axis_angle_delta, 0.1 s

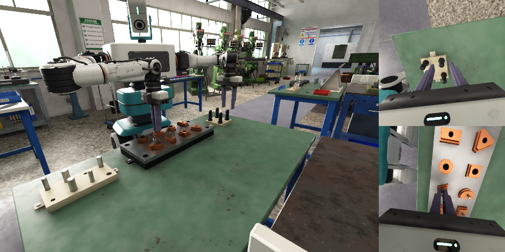R 295 -68 895, 0 0 -100, 98 18 0, 7. L 307 377 920, 0 0 -100, 98 18 0, 48. Base. Camera 966 -387 1184, -75 55 -36, 60 80 -2

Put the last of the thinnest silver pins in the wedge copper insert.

right position: 0.0 0.0 -0.1; gripper: 3.0
